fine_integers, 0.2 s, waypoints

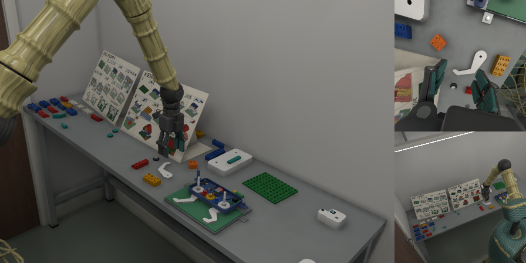R 656 -428 87, -1 -1 -100, -94 35 0, 66. Base. Camera -466 -1082 781, 81 40 -43, 45 -89 3
65623,-42780,8709,17801,-25780,8,6639,0,0,0

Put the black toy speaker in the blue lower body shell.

67271,-38359,7774,17727,-25875,47,7053,1,4,2
